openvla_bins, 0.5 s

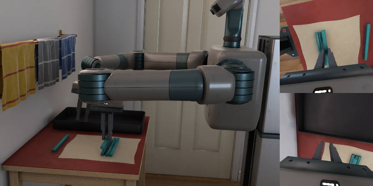R -272 119 1475, -21 95 24, 97 22 -5, 27. L -140 186 1326, -4 97 23, -99 -6 10, 13. Base. Camera 539, 3 -97 -23

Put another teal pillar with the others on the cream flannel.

128 128 128 128 128 128 53 131 133 129 128 128 128 18 128 128 128
